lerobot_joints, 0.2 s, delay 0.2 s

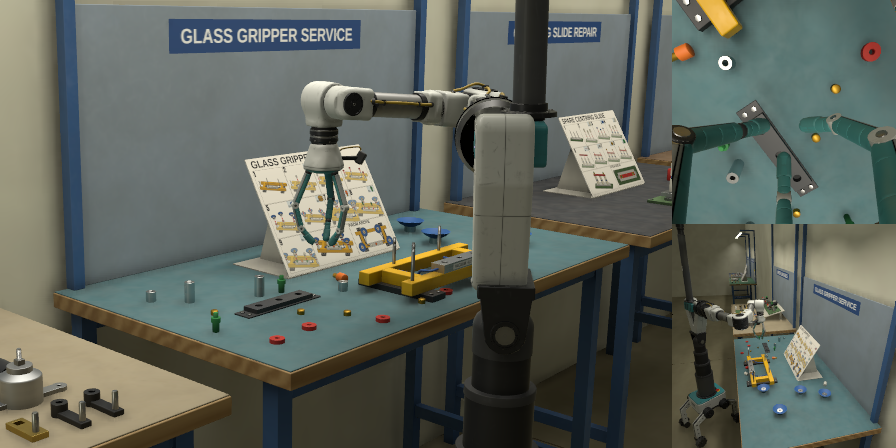R joints 106 93 -99 136 94 -95 -39, 365 -420 144, -1 1 -100, 12 99 1, 34, tips 0 -23 200, 21 12 200, -21 12 200. Torso joints 381. Base. Camera 87 1610 618, 12 -97 -21, -99 -13 2
{"j1.pos": 106.0, "j2.pos": 92.7, "j3.pos": -98.8, "j4.pos": 136.0, "j5.pos": 94.1, "j6.pos": -94.7, "j7.pos": -39.5, "grip.pos": 20, "thumb_x.pos": 0.0, "thumb_y.pos": -22.9, "thumb_z.pos": 199.6, "index_x.pos": 20.9, "index_y.pos": 12.2, "index_z.pos": 199.6, "middle_x.pos": -20.6, "middle_y.pos": 11.9, "middle_z.pos": 199.7, "t1.pos": 380.9, "forward.pos": 0.0, "left.pos": 0.0, "turn_left.pos": 0.0}

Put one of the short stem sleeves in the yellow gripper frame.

{"j1.pos": 98.3, "j2.pos": 101.1, "j3.pos": -103.9, "j4.pos": 131.2, "j5.pos": 84.1, "j6.pos": -85.8, "j7.pos": -51.5, "grip.pos": 19, "thumb_x.pos": 0.0, "thumb_y.pos": -22.5, "thumb_z.pos": 199.8, "index_x.pos": 20.1, "index_y.pos": 11.3, "index_z.pos": 199.8, "middle_x.pos": -19.8, "middle_y.pos": 11.0, "middle_z.pos": 199.8, "t1.pos": 380.9, "forward.pos": 0.0, "left.pos": -0.1, "turn_left.pos": 0.0}
